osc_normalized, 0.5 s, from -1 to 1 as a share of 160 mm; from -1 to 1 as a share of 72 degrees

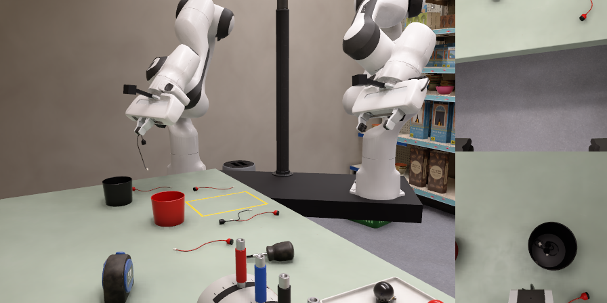R 542 -311 1047, 58 -35 -73, -53 -85 -1, 0. L 545 292 1064, 47 -41 -78, -81 -56 -19, 80. Camera 1581 180 1223, -95 -23 -21, -23 97 -3

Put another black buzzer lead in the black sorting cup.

[0.146, -0.314, 0.033, 0.037, 0.065, -0.071, 1.00, 0.000, 0.000, 0.000, 0.000, 0.000, 0.000, -1.00]
